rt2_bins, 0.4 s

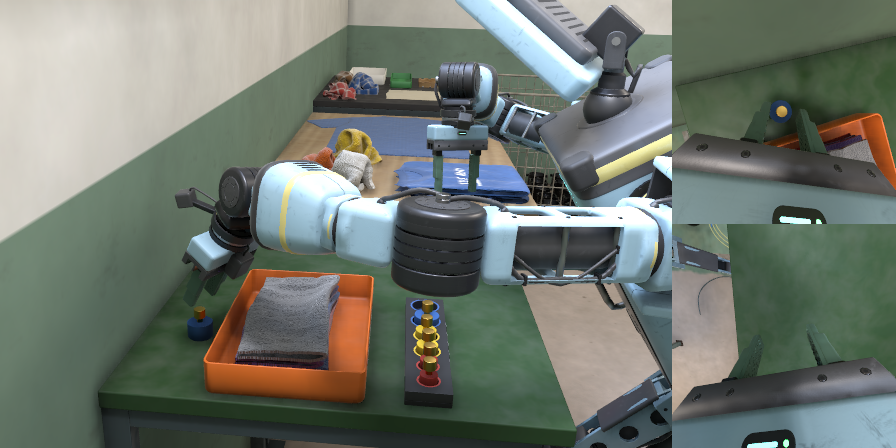R 345 -246 156, -4 14 -99, 94 34 1, 61. L 732 169 79, 46 -21 -87, -41 -91 0, 37. Base. Camera 395 1073 530, 13 -93 -33, -99 -15 2

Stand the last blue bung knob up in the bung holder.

0 128 128 128 128 128 128 114 129 128 121 128 128 128 170 128 128 128
